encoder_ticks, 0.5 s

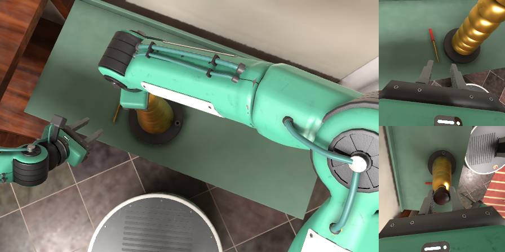R joints 124 7 -129 98 124 -57 158, 542 13 341, 0 0 -100, -100 -2 0, 32. L joints 77 56 -117 131 16 -47 73, 474 165 156, 53 -35 -77, -56 -83 0, 38. Torso joints 692. Base. Camera 368 -99 1081, 14 1 -99, 9 -100 1
3456,2123,585,3167,3464,1404,3847,32,2925,2682,713,3533,2228,1508,2877,38,692,0,0,2048

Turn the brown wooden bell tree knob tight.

3453,2125,588,3167,3462,1400,3831,43,2925,2683,713,3533,2228,1509,2877,38,692,0,0,2048
